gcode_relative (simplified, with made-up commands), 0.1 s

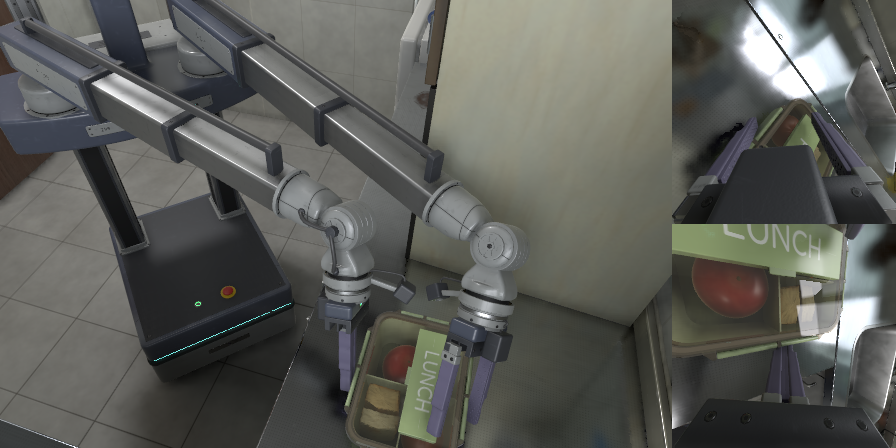R 890 102 47, 46 -24 -85, 54 -69 49, 0. L 1017 196 76, 46 -50 -73, 3 -82 58, 80. Camera 1179 -63 731, -61 31 -72, 46 89 -1

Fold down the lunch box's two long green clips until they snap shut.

T1 G91 G1 X-4.1 Y-3.7 Z1.5 A0.6 B-0.9 C0.1 S40.0
T2 G91 G1 X2.5 Y2.8 Z0.5 A0.9 B-1.4 C-0.1 S80.0
